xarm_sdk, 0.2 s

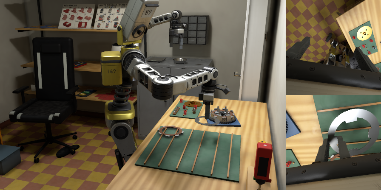R 381 -360 115, 0 0 -100, -32 -95 0, 22. L 379 331 351, 0 0 -100, 35 -94 0, 110. Base. Camera -76 -1640 640, 11 95 -30, 99 -12 -1
right.set_servo_cartesian([380.8, -359.6, 114.7, -179.9, 0.3, -18.9])
right.set_gripper_position(171)
left.set_servo_cartesian([378.5, 331.1, 351.3, -179.9, 0.0, 20.5])
left.set_gripper_position(850)
base.move(0.0, 0.0, 0.0)

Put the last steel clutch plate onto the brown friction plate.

right.set_servo_cartesian([411.3, -316.0, 114.4, -179.5, -0.1, -17.5])
right.set_gripper_position(81)
left.set_servo_cartesian([378.4, 331.4, 350.8, -179.9, 0.0, 20.6])
